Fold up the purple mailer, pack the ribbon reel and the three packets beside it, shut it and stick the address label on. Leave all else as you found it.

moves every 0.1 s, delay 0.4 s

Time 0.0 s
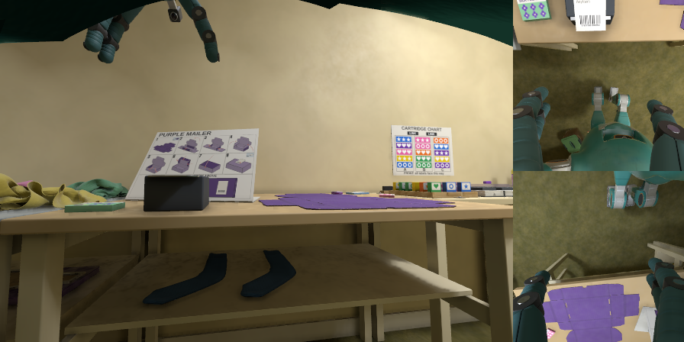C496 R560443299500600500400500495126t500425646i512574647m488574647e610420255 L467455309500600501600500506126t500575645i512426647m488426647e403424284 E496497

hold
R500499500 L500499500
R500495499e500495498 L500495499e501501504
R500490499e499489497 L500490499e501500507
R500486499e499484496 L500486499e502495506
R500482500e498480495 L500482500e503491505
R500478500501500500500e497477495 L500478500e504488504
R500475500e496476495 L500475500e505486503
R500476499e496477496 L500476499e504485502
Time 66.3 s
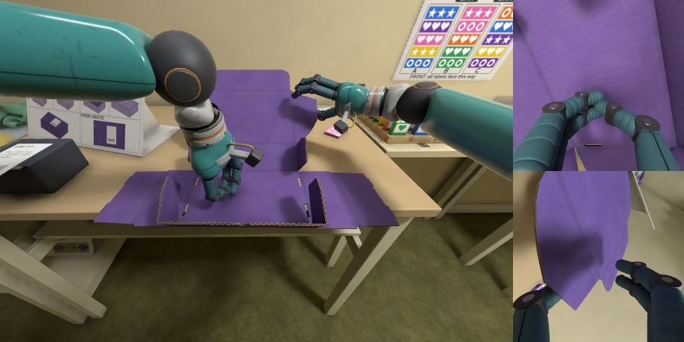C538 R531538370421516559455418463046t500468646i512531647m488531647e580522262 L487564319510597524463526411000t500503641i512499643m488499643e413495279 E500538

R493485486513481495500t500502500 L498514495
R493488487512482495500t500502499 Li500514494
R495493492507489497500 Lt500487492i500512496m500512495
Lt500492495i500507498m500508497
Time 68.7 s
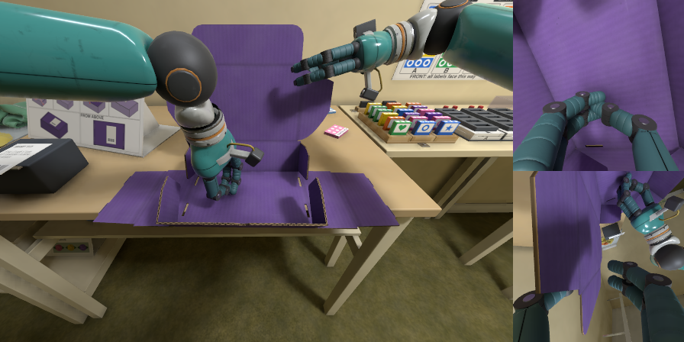C538 R522519347406534505487478403032t500471645i512520646m488520646e586508271 L487565320510597524463526411000t500499640i512501642m488500642e413496279 E500538

R479476494503496478500t500515494i500489497m500487496 Lt500501501i500497503m500498502
R473480496503497477500t500517492i500487495m500485494 L499516496t500490495i500506499m500506498
R468486496502498477500t500515493i500489496m500487496 L499517496t500481489i500514495m500514493
R464495496500498477500t500511495i500492496m500491497 L499518494
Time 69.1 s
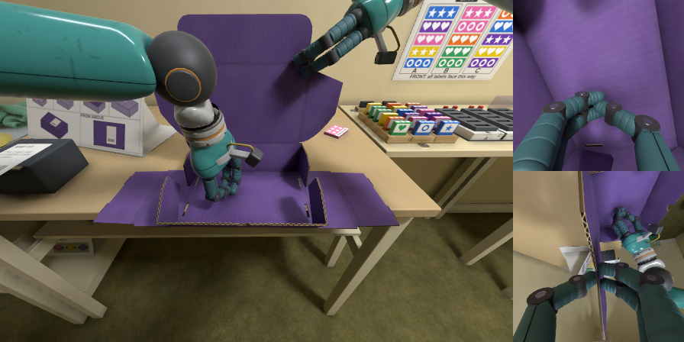C538 R520513340422563502493494400000t500492638i512506640m488508641e591500274 L487564319510597524463526411000t500503640i512500642m488499642e412495279 E500538

R464505497502499481500t500507497i500495498m500494499 L500518492t500483490m500513494
R467513499506499487500t500503500i500499500m500497500 L500518492
R477511500506499492500t500500501i500501501m500499501 L501516492t500484490
R488502500t500498501i500502501m500501501 L500511494i500514495
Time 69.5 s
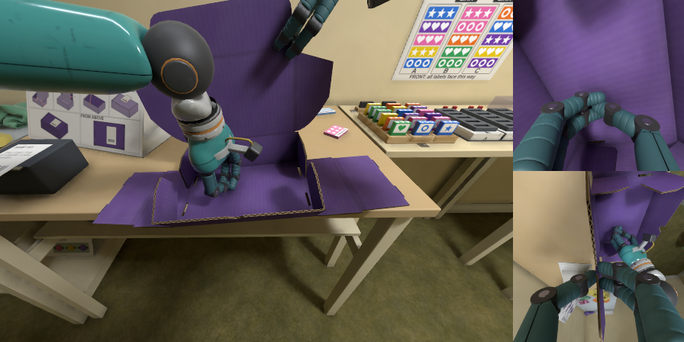C538 R512507338449586502496500400000t500492641i512505643m488506642e583486282 L487562321511596525463527411000t500500639i512501639m488501641e412494280 E500538

Rt500499501i500502502m500500501 L501504498t500483490i500515493m500514493
R499500500t500499501i500502502m500501501 L501507498t500483489
Rt500498501i500502501 L500509498m500514492
R499506501t500496502i500507501m500507501 L500511498t500482488
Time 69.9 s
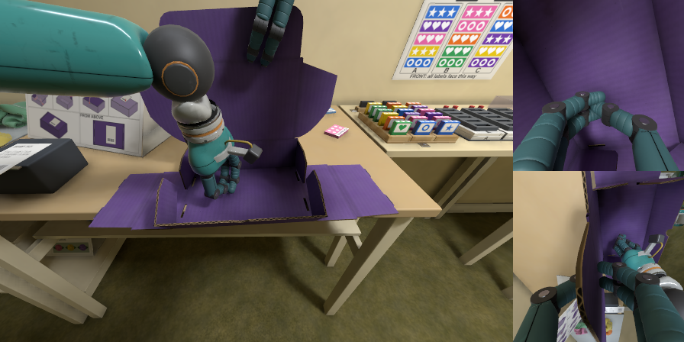C538 R502510337469595507497506400000t500490642i512506643m488507644e572480287 L487564319510597522463524410000t500499639i512501642m488501642e412495279 E500538

Rt500496502i500507501m500507501 L500512498t500487492i500509496m500509496
Rt500496502 L500513497t500493496i500504499m500504499
L500514497t500499499i500499501m500499501
Lt500505502i500494504m500494504
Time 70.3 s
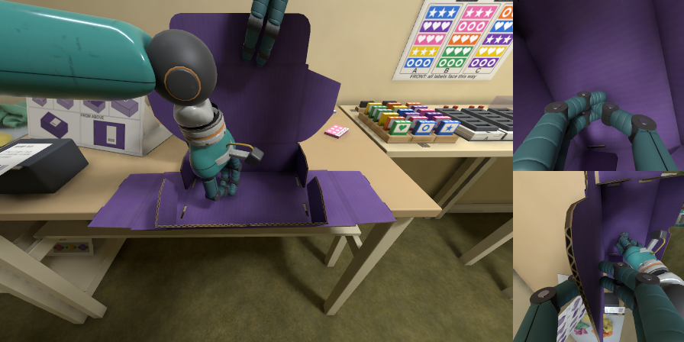C538 R501509337469595508497507400004t500487644i512508645m488508645e571480287 L487564319510597523463525411000t500499640i512502642m488502642e412495279 E500538

R500501501t500501500 Lt500498499i500499502m500499502
L500514498t500487493i500508497m500508497
R500501501 Lt500480487i500513493m500513493
Rt500502499 L500513498m500513493
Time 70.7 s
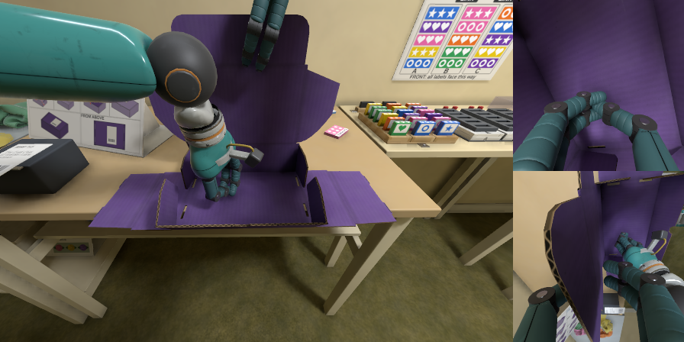C538 R501510338469595508497507400015t500482646i512514646m488514646e571481287 L487565319510597523463525411000t500500641i512502642m488502642e413496279 E500538

Rt500503499 Lt500482488i500513494
Lt500482489m500513494
hold
Rt500502499
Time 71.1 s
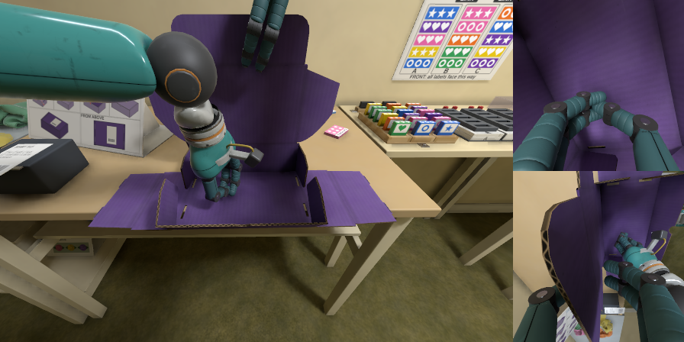C538 R500510337469595507497507400016t500482646i512515646m488515646e571481287 L487565319510597523463525411000t500500640i512502641m488502641e413496279 E500538

R500501501t500502499
Lt500485490i500511495m500511495
Rt500502499 Lt500491494i500506498m500506498
Lt500496498i500502501m500502501
